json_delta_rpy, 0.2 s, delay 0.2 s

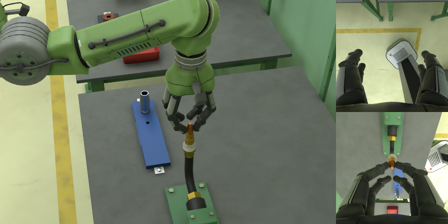R 478 -588 220, -1 0 -100, -82 57 1, 9, tips 18 -12 147, 18 13 147, -18 10 147, -18 -10 147. L 381 -74 186, 1 -2 -100, -64 -77 1, 126, tips 18 74 147, 18 -74 147, -18 -74 147, -18 74 147. Base. Camera -166 -1101 979, 56 49 -67, 66 -75 0

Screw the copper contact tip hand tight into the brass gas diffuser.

{"right": {"position": {"x": 0.6, "y": 0.0, "z": 0.4}, "rotation": {"roll": -0.3, "pitch": -0.2, "yaw": -1.4}, "grip": 0.00, "thumb": {"thumb_x": 0.0, "thumb_y": 7.8, "thumb_z": -3.1}, "index": {"index_x": 0.0, "index_y": -11.2, "index_z": -4.4}, "middle": {"middle_x": 0.0, "middle_y": -7.3, "middle_z": -5.3}, "ring": {"ring_x": 0.0, "ring_y": 7.3, "ring_z": -5.3}}}
